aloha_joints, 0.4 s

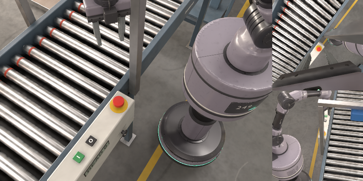R joints 96 22 87 -25 84 -125, -24 -468 1178, -1 0 -100, -8 100 0, 55. Torso joints 199. Camera 472 -516 1726, -48 13 -86, 22 98 3
[1.679, 0.377, 1.524, -0.440, 1.475, -2.177, 0.50, 0.199]

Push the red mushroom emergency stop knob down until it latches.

[1.609, 0.451, 1.713, -0.371, 1.135, -2.198, 0.00, 0.199]
